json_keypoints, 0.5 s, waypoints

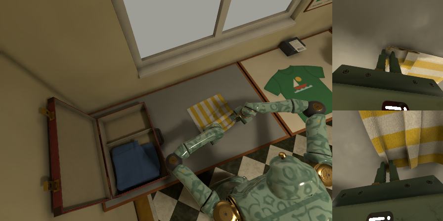R 559 -156 17, 7 2 -100, 97 22 8, 10. L 512 90 17, 9 1 -100, 99 13 9, 11. Base. Camera 324 379 1110, 41 -8 -91, -34 -94 -7
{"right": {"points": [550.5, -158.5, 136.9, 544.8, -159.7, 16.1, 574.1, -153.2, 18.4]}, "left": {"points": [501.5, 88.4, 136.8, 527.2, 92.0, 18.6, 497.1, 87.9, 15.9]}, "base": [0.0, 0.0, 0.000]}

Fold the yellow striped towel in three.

{"right": {"points": [556.3, -157.1, 133.0, 554.7, -157.2, 12.6, 574.2, -152.9, 13.9]}, "left": {"points": [508.3, 89.9, 134.3, 527.6, 92.5, 15.5, 507.8, 89.8, 13.9]}, "base": [-0.1, -0.1, -0.001]}
